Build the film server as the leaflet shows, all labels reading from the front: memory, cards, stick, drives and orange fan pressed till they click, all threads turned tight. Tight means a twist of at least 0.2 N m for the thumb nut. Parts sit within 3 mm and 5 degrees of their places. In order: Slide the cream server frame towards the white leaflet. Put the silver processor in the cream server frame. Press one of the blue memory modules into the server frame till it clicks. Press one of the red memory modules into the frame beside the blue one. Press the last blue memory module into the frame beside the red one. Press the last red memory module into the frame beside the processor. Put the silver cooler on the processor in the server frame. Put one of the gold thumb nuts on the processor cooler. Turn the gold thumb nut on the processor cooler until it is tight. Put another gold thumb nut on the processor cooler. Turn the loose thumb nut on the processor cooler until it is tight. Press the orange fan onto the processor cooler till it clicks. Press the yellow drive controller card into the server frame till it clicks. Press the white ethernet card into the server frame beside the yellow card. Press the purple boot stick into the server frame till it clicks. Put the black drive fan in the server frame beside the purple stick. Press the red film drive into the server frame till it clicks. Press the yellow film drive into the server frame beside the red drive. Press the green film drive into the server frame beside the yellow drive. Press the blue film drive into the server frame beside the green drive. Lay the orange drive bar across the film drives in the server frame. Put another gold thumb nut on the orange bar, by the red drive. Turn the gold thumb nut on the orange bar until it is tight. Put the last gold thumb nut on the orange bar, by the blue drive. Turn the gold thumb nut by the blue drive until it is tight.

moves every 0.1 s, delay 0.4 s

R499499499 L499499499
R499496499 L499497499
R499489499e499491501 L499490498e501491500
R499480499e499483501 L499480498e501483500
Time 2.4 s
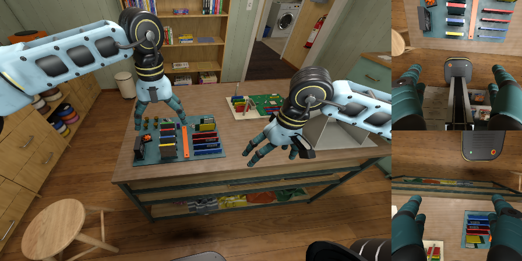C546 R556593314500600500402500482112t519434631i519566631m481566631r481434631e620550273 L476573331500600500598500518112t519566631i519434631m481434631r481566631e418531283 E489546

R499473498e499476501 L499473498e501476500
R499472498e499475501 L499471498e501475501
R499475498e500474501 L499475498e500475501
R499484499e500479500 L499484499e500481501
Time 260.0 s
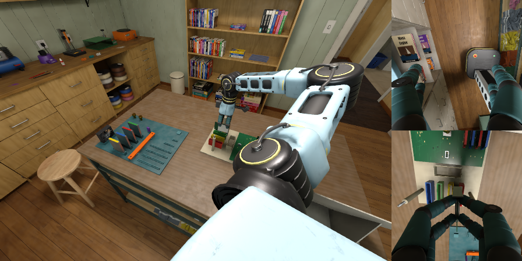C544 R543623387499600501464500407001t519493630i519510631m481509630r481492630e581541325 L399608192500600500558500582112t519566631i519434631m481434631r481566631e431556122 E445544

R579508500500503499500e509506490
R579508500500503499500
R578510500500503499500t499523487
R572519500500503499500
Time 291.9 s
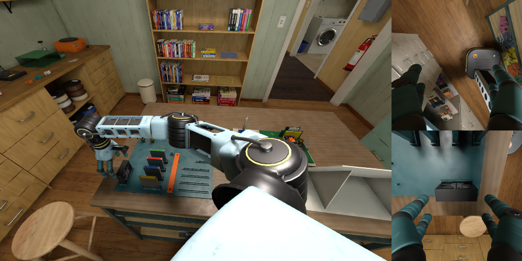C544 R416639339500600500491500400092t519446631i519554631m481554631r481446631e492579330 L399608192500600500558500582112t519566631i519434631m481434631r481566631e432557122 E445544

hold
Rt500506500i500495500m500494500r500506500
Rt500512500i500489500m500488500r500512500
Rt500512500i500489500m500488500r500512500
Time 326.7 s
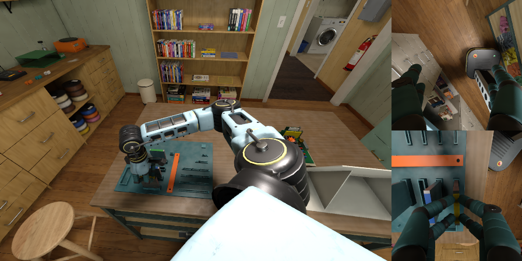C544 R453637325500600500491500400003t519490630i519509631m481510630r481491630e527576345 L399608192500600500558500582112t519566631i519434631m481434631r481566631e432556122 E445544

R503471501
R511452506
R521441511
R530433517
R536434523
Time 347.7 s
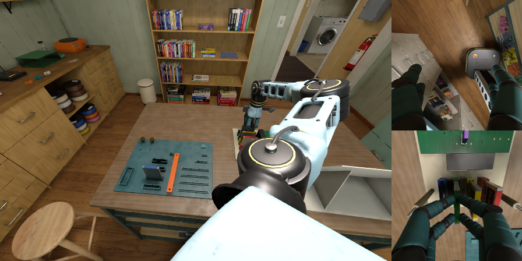C544 R573635397499600498489498401003t519491630i519510630m481510631r481491631e580552328 L399608192500600500558500582112t519566631i519434631m481434631r481566631e431556122 E445544

R500509499
R500510499
R500513500
R501501501500500500500t500525484i500463472m500462471
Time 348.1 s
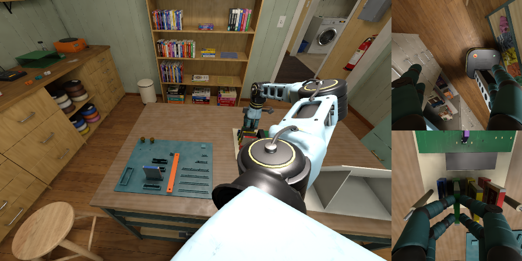C544 R573637397499600498489498401003t519491630i519510630m481510631r481491631e580552329 L399608192500600500558500582112t519566631i519434631m481434631r481566631e431556123 E445544

hold
R500501501
R500501500
hold
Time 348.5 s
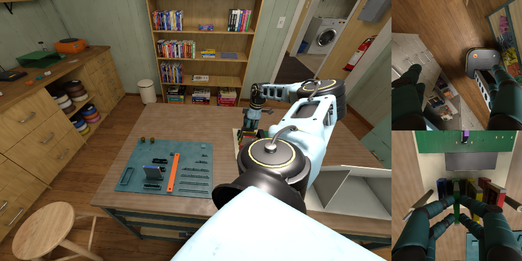C544 R574637398499600499488499401003t519491630i519509630m481509630r481491631e580552330 L399609192500600501558500582112t519566631i519434631m481434631r481566631e432557124 E445544

hold
R500500500
hold
hold
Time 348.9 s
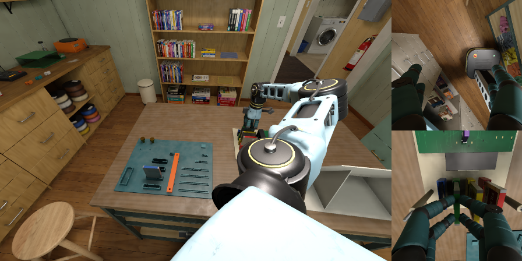C544 R573637397499600498489498401003t519491629i519510630m481510631r481491631e580552328 L399608192500600500558500582112t519566631i519434631m481434631r481566631e431557123 E445544

hold
R500499500
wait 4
R500500500t500514493i500477488m500476487r500524487
Rt500501499i500498499m500498499r500502499
Rt500498500i500502500m500502500r500498500
Rt500498500i500502500m500502500r500497500
hold
R500500499t500499500
R499494498t500496501i500504500m500505500r500495500
R498481497t500495501i500506500m500506500r500495500
R487474492i500504500m500505500
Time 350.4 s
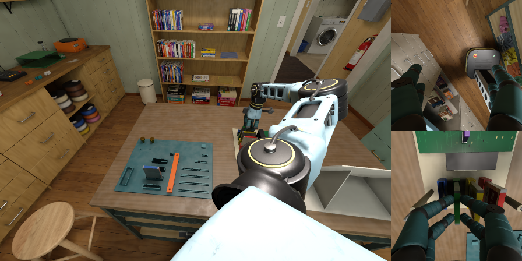C544 R573637397499600499489498401009t519488630i519513631m481513631r481488631e580552328 L399608192500600500558500582112t519566631i519434631m481434631r481566631e431556122 E445544

R467478481t500497501m500502500
R448486472500499500500
R436492466r500499500e507493491
R432495463e503496496
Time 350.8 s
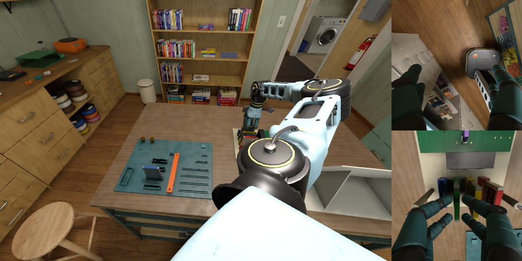C544 R572633396499600499489499401018t519484631i519517631m481518631r481483631e581550326 L399608192500600500558500582112t519566631i519434631m481434631r481566631e431556122 E445544

R431497463
R431498462
R431498462499499500500
R430497462
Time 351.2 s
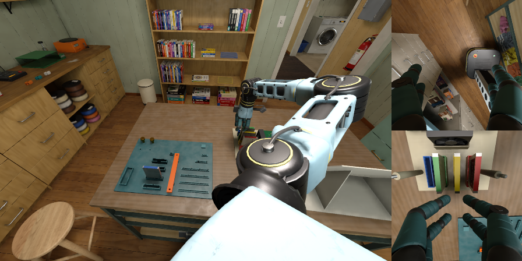C544 R553629387500600499489499401019t519482631i519518631m481518631r481482631e584547323 L399608192500600500558500582112t519566631i519434631m481434631r481566631e431556122 E445544

R430497462e485511518
R430498463
R431497463500499501500
R431497463
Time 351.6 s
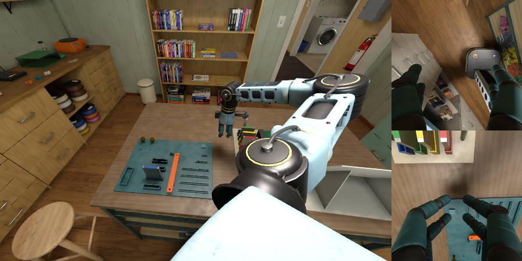C544 R530628375501600499490499401019t519482631i519518631m481518631r481482631e582547326 L399608192500600500558500582112t519566631i519434631m481434631r481566631e431556122 E445544

R432497463
R432497463
R432498463
R432497463
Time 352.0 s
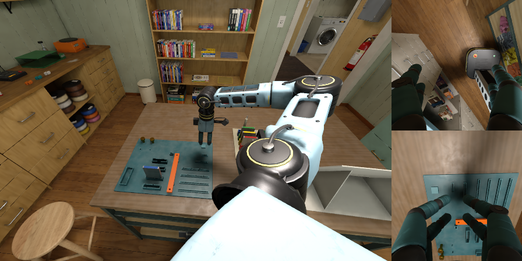C544 R507628363501600499491499400019t519482631i519518631m481518631r481482631e574552334 L399608192500600500558500582112t519566631i519434631m481434631r481566631e431556122 E445544

R432497463
R432497463500499500500e435516517
R433497463501499500500e433514512
R441501467
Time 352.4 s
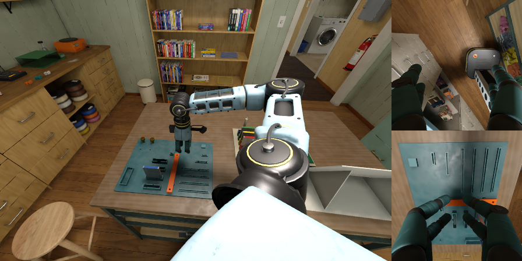C544 R484627351501600499491499400019t519482631i519518631m481518631r481482631e558559343 L399608192500600500558500582112t519566631i519434631m481434631r481566631e431556122 E445544

R457511475
R474516485
R489513493
hold
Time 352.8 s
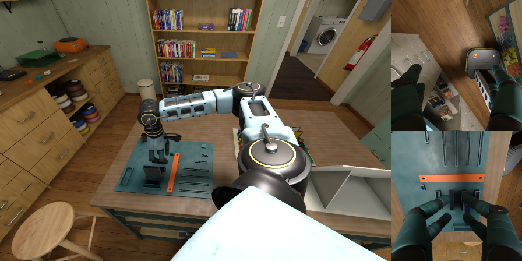C544 R461626339501600500492500400019t519482631i519518631m481518631r481482631e536564348 L399608192500600500558500582112t519566631i519434631m481434631r481566631e432556122 E445544

R501502500
hold
hold
hold
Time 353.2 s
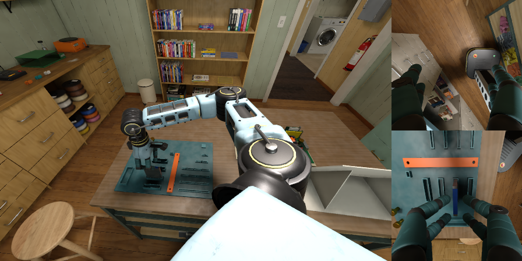C544 R454630335501600500492500400019t519482631i519518631m481518631r481482631e529567347 L399608192500600500558500582112t519566631i519434631m481434631r481566631e432557122 E445544

hold
hold
R502500500
hold
R502500500
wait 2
R501506501
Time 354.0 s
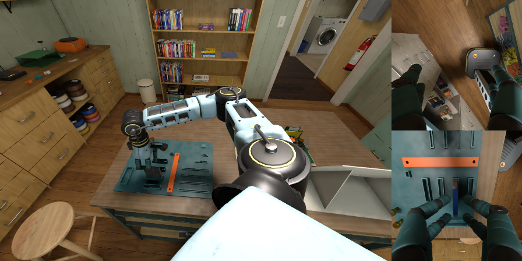C544 R455631335501600500492500400019t519482631i519518631m481518631r481482631e529567347 L399608192500600500558500582112t519566631i519434631m481434631r481566631e432556122 E445544

R500513501
R500518501
R500519501
R501513500
R502507500
hold
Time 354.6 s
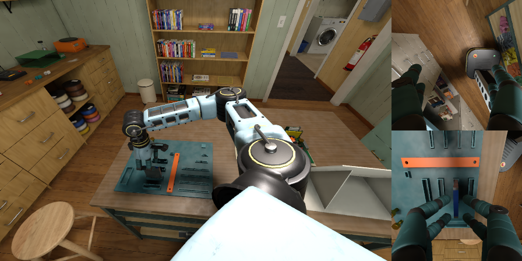C544 R454633336501600500492500400019t519482631i519518631m481518631r481482631e529568347 L399608192500600500558500582112t519566631i519434631m481434631r481566631e432556122 E445544

Rt500506500i500496500m500495500r500506500
hold
Rt500506500i500496501m500495500
Rt500506500i500496501m500495500r500506500
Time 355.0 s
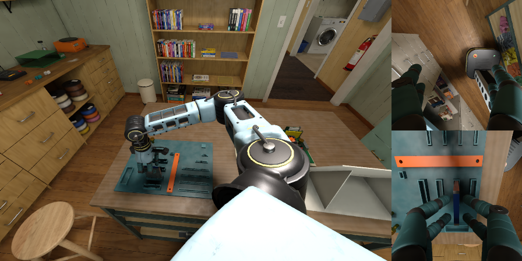C544 R454637336501600500492500400019t519482631i519518631m481518631r481482631e529569347 L399608192500600500558500582112t519566631i519434631m481434631r481566631e432556122 E445544

Rt500506500i500495500m500495500r500506500
Rt500501500i500497500m500494500r500506500
Rt500506497i500489496m500490496r500509496
Rt500517490i500473485m500475485r500524485
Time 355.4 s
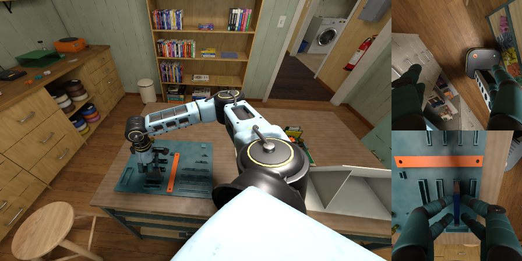C544 R455637336501600500492500400009t519489631i519514631m481513631r481488631e529569347 L399608192500600500558500582112t519566631i519434631m481434631r481566631e432556122 E445544

Rt500526483i500462473m500463473r500536472
Rt500527482i500460470m500461470r500538470
Rt500526483
hold
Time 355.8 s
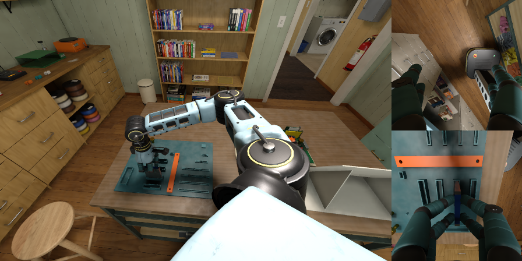C544 R455637336501600500492500400004t519492631i519512632m481511631r481491631e529569347 L399608192500600500558500582112t519566631i519434631m481434631r481566631e432556122 E445544

hold
R501486500
R502473500
R506459503
R513455506
R526463514
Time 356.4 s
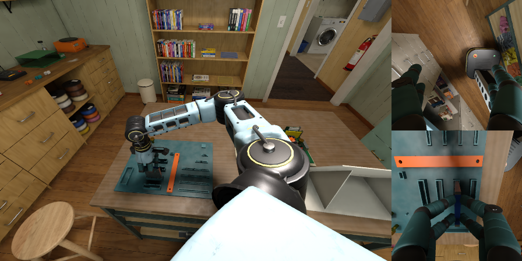C544 R455637336501600500492500400003t519492630i519511631m481510631r481492631e529569347 L399608192500600500558500582112t519566631i519434631m481434631r481566631e432556122 E445544

R539475522
R548486527500501500500
R552491529
R553493529
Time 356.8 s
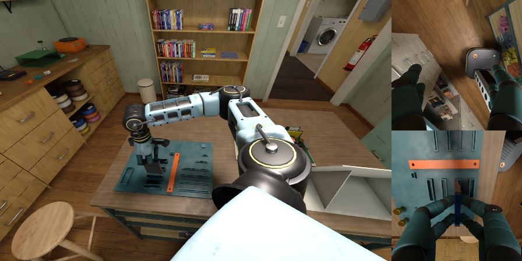C544 R458623338500600500492500400003t519492630i519511631m481510631r481492631e534564348 L399608192500600500558500582112t519566631i519434631m481434631r481566631e432556122 E445544

R553493530
R552492530
R552492529
R552492529
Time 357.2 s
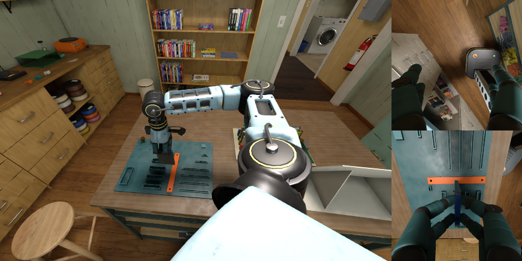C544 R474620347500600500491500400003t519492630i519511631m481510631r481492631e551560345 L399608191500600500558500582112t519566631i519434631m481434631r481566631e432556122 E445544

R552493529
R553492529
R553492529
R552492529
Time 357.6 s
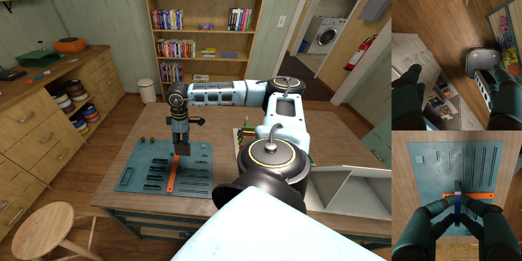C544 R491617357500600500491500400003t519492630i519511631m481510631r481492631e566555339 L399608192500600500558500582112t519566631i519434631m481434631r481566631e432556122 E445544

R552492529e523494480
R552492529
R552492529500501500500t500525485i500461470
R552493529
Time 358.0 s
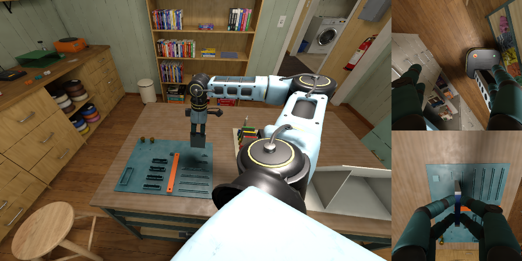C544 R509615368500600500491500400003t519493630i519511631m481510631r481492631e576550332 L399608192500600500558500582112t519566631i519434631m481434631r481566631e431556122 E445544

R553492529
R552492528
R552492528
R552492529
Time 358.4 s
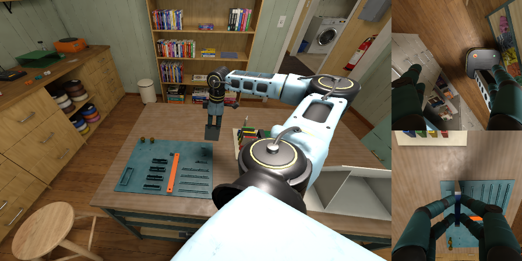C544 R526613378499600499490499400003t519492630i519511631m481510631r481492631e582549326 L399608192500600500558500582112t519566631i519434631m481434631r481566631e431556122 E445544

R552492529e500502501
R552492529e498505504
R551494529
R550499528
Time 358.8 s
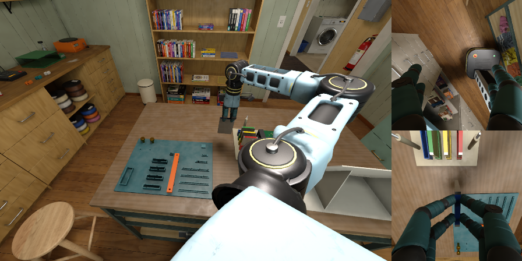C544 R544611388499600499490499400003t519492630i519511631m481510631r481492631e584548323 L399608192500600500558500582112t519566631i519434631m481434631r481566631e431556122 E445544

R548507526501501499500
R542521523
R534535519
R523542513
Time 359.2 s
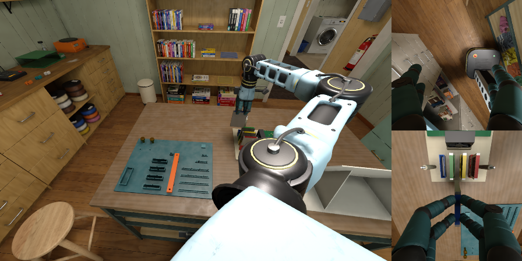C544 R561609398499600499490499400003t519492630i519511631m481510631r481492631e583549325 L399608192500600500558500582112t519566631i519434631m481434631r481566631e431556122 E445544

R514541508
R507528503
hold
hold
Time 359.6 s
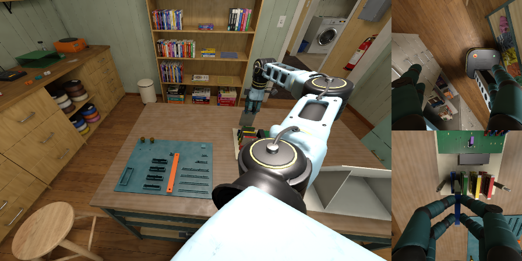C544 R573619405499600499489499401003t519492630i519511631m481510631r481492631e578551330 L399608192500600500558500582112t519566631i519434631m481434631r481566631e431556122 E445544

hold
hold
R500499499
R499499500499499500500
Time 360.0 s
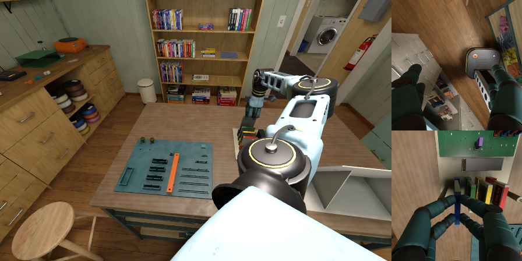C544 R575626406500600500490500401003t519492630i519511631m481510631r481492631e576553331 L399608192500600500558500582112t519566631i519434631m481434631r481566631e431556122 E445544

R499500500498499499500i500461469m500461469
R498501500498498499500
R499503500
R499505499499499500500
R500506499
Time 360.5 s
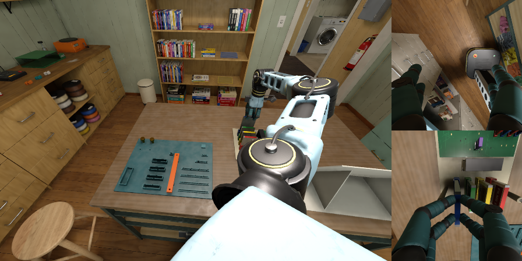C544 R575626406500600499490499401003t519492630i519511631m481510631r481492631e575553332 L399608192500600500558500582112t519566631i519434631m481434631r481566631e431556122 E445544

R500506499
R500505499
R501505499
R501506498
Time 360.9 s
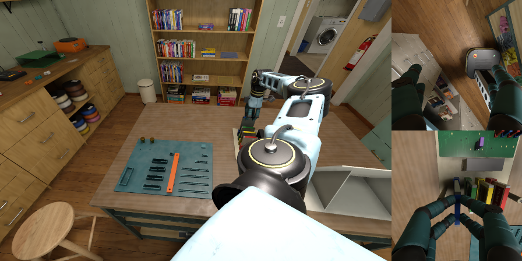C544 R575628406501600497491497400003t519492630i519511631m481510631r481492631e574554333 L399608192500600500558500582112t519566631i519434631m481434631r481566631e431556122 E445544

R500506498
R500506498
R500506499
R501506499
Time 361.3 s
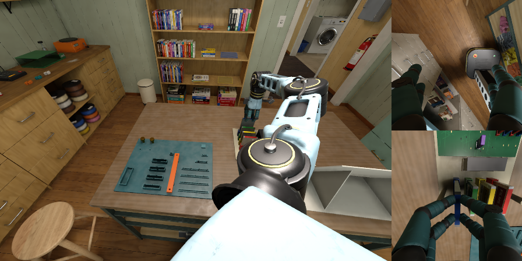C544 R575630406500600497491497400003t519492630i519511631m481510631r481492631e573554334 L399608192500600500558500582112t519566631i519434631m481434631r481566631e431556122 E445544

R501506499
R500506499
R500506499
R500506499
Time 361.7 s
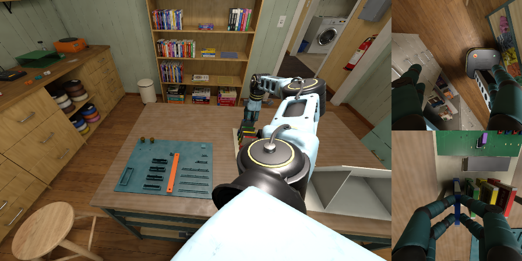C544 R575632406500600497491497400003t519492630i519511631m481510631r481492631e572555334 L399608192500600500558500582112t519566631i519434631m481434631r481566631e431556122 E445544

R501506499
R501506498
R500506498
R500506498t500524486
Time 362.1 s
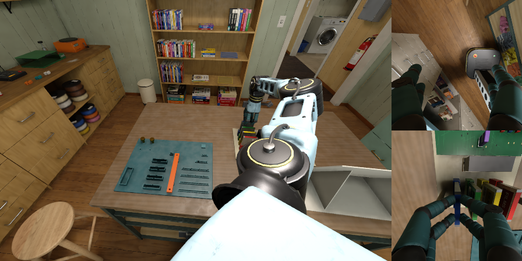C544 R575635406500600497491497400003t519492630i519511631m481510631r481491631e571555335 L399608192500600500558500582112t519566631i519434631m481434631r481566631e431556122 E445544

R501506499
R501508499
R501510499
R501512499
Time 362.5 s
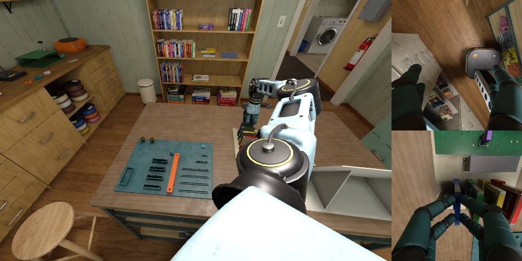C544 R575637406500600497491497400003t519492630i519511631m481510631r481492631e571556336 L399608192500600500558500582112t519566631i519434631m481434631r481566631e431556122 E445544

R502501501500500500500t500527483i500462472m500463472
R501501500
hold
hold
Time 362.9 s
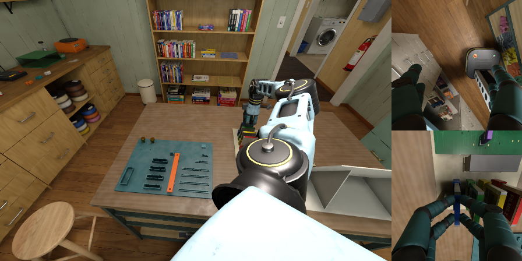C544 R575638407500600498491498400002t519492630i519510631m481510630r481491631e571556337 L399609192500600500558500582112t519566631i519434631m481434631r481566631e432557123 E445544

hold
hold
R501500500
hold
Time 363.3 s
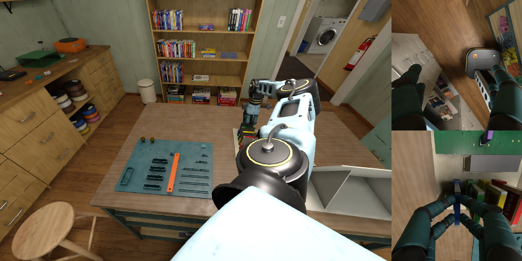C544 R575637406500600498491498400002t519492630i519511631m481510630r481491630e571556336 L399608192500600500558500582112t519566631i519434631m481434631r481566631e431556123 E445544

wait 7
Rt500518490i500472483m500473484r500527484
Rt500504498i500493497m500493497r500507497
Rt500498500i500502500m500501500r500498500
Rt500496500i500503500m500503500r500496500
Ri500503500m500503500
R500500499
hold
Rt500499500i500499500m500500499r500499500
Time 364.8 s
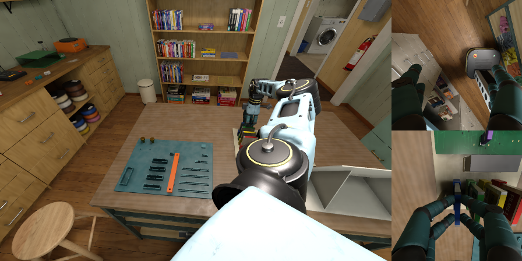C544 R575637406500600498491498400007t519490631i519513631m481512631r481489631e571556336 L399608192500600500558500582112t519566631i519434631m481434631r481566631e431556122 E445544

R500494499t500498500i500499500m500500499r500498500
R500482499m500501500
R498470497500499500500t500491501i500508500m500508501r500491501
R491461493499496500500t500488501i500511500m500511501r500488501
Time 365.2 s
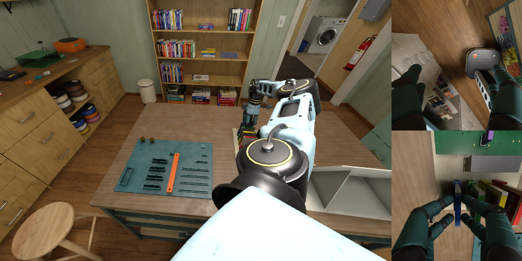C544 R575638406500600498491498400012t519488630i519515631m481515631r481487631e571556336 L399608192500600500558500582112t519566631i519434631m481434631r481566631e431556122 E445544

R482463487500491500500i500510500r500490500
R469477480500486500500m500506500
R459494475500481501500
R452505472500478501500
